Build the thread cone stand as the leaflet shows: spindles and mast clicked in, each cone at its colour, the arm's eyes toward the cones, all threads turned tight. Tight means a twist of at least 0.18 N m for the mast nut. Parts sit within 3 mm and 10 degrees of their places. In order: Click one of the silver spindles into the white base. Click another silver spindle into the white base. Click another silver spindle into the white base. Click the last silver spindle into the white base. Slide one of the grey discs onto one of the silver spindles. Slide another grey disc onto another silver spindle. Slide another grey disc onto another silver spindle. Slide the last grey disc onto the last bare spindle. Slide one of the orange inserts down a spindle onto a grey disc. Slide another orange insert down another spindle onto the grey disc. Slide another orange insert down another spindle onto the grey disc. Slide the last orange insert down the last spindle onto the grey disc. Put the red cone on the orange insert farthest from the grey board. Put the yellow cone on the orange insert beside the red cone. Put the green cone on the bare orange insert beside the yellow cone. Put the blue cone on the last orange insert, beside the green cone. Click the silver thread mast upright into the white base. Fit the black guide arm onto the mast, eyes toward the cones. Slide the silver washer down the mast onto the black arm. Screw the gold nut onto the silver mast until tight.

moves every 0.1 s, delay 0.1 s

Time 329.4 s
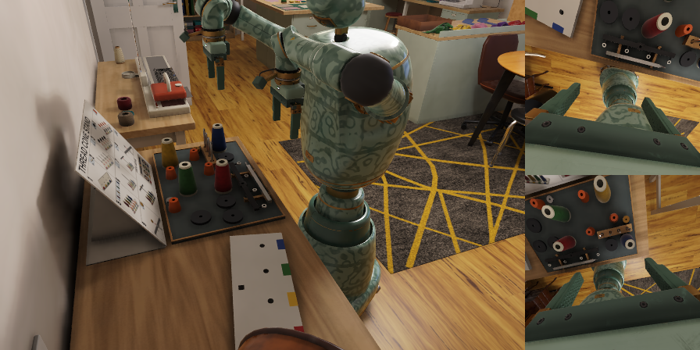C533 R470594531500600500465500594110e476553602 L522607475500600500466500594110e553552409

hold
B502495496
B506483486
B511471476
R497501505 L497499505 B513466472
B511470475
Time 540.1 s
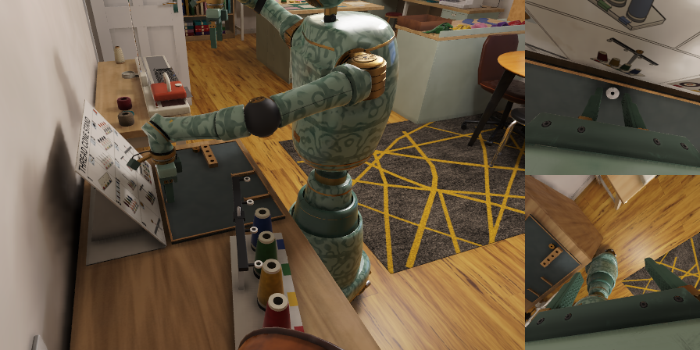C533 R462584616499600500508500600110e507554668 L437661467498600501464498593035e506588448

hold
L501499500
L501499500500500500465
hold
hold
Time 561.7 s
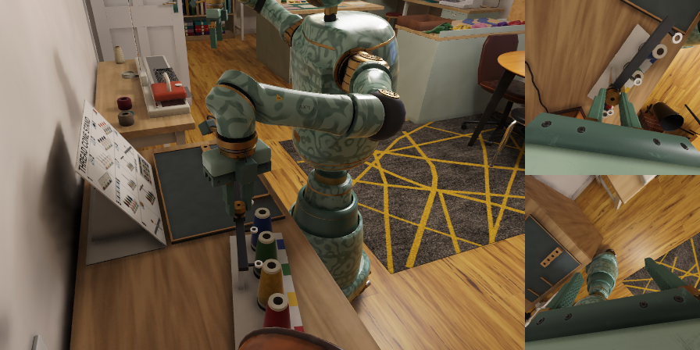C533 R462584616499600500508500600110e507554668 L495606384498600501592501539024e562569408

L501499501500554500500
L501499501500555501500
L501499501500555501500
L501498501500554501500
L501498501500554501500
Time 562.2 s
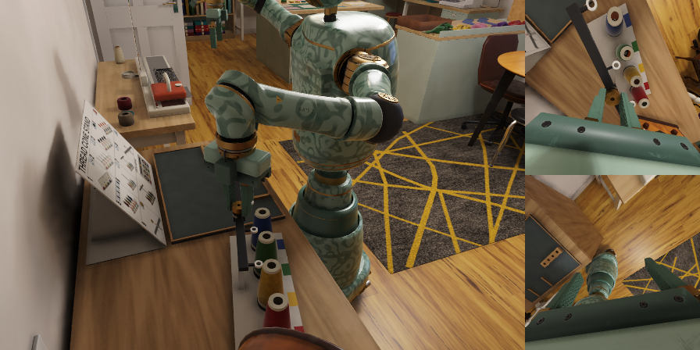C533 R462584616499600500508500600110e507554668 L494606384498600501586502449024e561570408

L501498501500554501500
L501498501500554501500
L501498500500554501500
L501498500500550500500
L501498500500531500500
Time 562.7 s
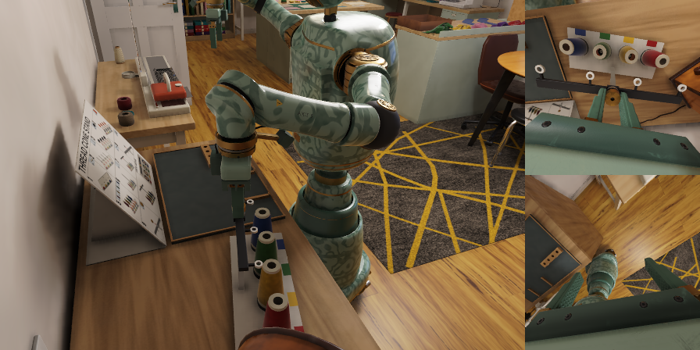C533 R462584616499600500508500600110e507554668 L494606384498600501491501400024e560574408

L501498500500510500500
L501498500500502500500
hold
hold
L501499500
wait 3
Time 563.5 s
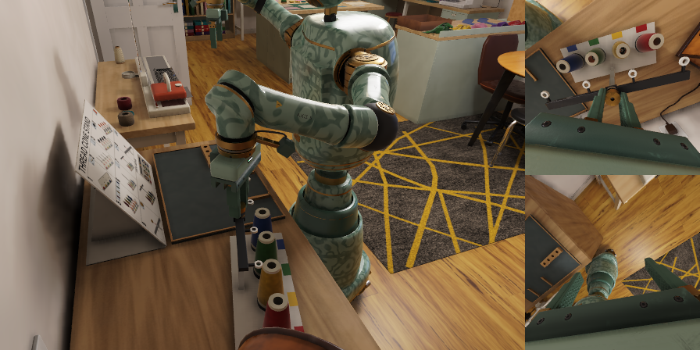C533 R462584616499600500508500600110e507554668 L494606384498600501464500407024e560575408

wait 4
L501499500500500500512
hold
hold
L500499501500485500500
L501499501500462500500
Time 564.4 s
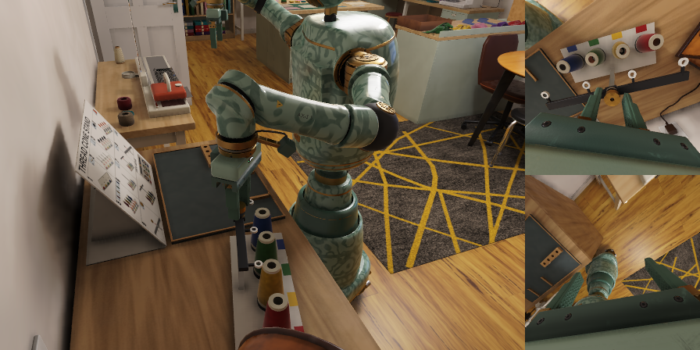C533 R462584616499600500508500600110e507554668 L495606384498600501466500406036e560574408

L501499500500448500500
L501499500500445500500
L501499500500445500500
L501499500500444500500
L500500501500444500500
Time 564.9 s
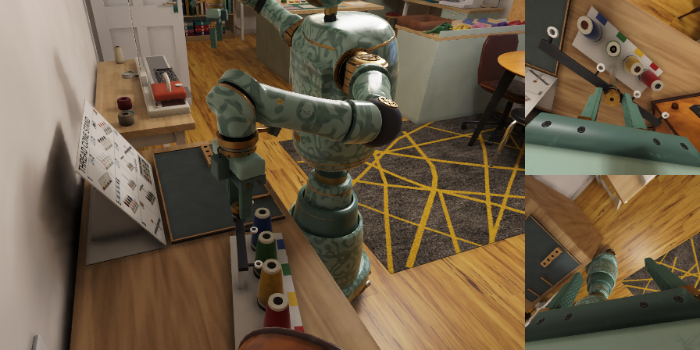C533 R462584616499600500508500600110e507554668 L495606384498600501559502419036e561572408

L500500501500445500500
L500499500500445500500
L501499500500445500500
L501499500500445500500
L500500501500444500500
